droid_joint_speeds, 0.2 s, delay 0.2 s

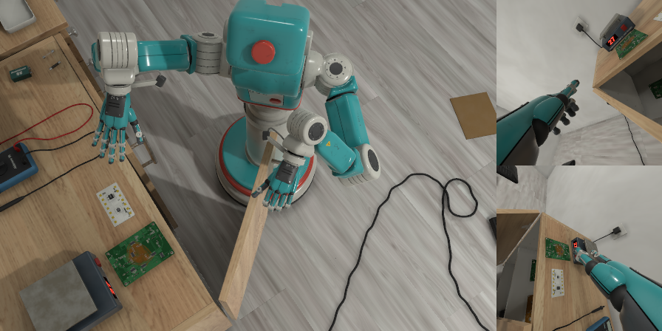R joints 142 51 -66 83 86 -114 32, 365 -223 982, 2 0 -100, 100 -2 2, 32, tips 45 58 57, 22 96 62, 4 103 65, -15 97 62, -33 82 54. L joints 91 26 -33 122 45 -110 45, 408 68 877, 34 -9 -93, -91 20 -35, 0, tips 43 -63 53, 15 -53 69, 3 -56 73, -9 -51 69, -21 -45 60. Torso joints 101. Camera 690 79 1768, -36 -8 -93, -20 98 0

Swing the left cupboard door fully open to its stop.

[-0.48, -0.01, -0.25, 0.57, -0.64, 0.60, 0.93, 0.49, 0.000, 0.000, 0.000, 0.000, 0.000, 0.000, 0.000, 0.000, 0.000, 0.000, 0.000, 0.000, 0.000, 0.000, 0.000, 0.25, 0.00, -0.53, 0.23, 0.77, 0.29, 0.91, 1.00, 0.000, 0.000, 0.000, 0.000, 0.000, 0.000, 0.000, 0.000, 0.000, 0.000, 0.000, 0.000, 0.000, 0.000, 0.000, -0.003]
